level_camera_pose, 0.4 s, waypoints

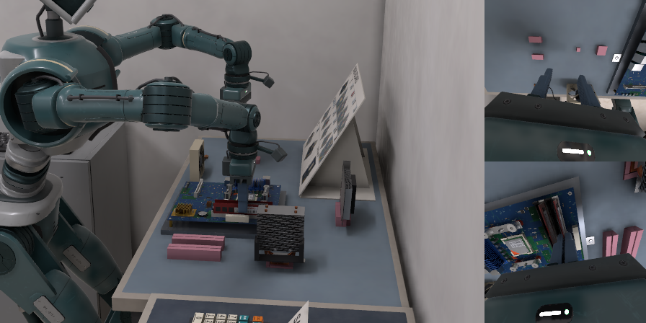R 4 648 1546, 1 100 0, -11 0 -99, 2. L -11 584 1941, 0 100 0, -29 0 -96, 49. Base. Camera 708, 0 33 94, 100 0 0
R501662636501600500489500401002 L497646735500600500471500404049 B500500500

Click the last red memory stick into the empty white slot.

R501661636500600499489499401000 L497646735501600500471501404049
